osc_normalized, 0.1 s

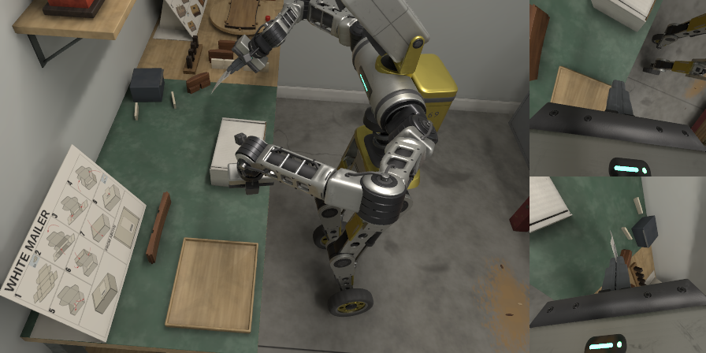R 467 -277 224, 63 -23 -74, 70 -25 67, 0. L 451 224 204, 0 -26 -97, -100 0 0, 0. Base. Camera 519 900 1082, -10 -63 -77, -99 11 4

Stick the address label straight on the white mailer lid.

[0.000, 0.000, 0.000, 0.000, 0.000, 0.000, 1.00, 0.000, 0.000, 0.000, 0.000, 0.000, 0.000, 1.00, 0.000, 0.000, -0.002]
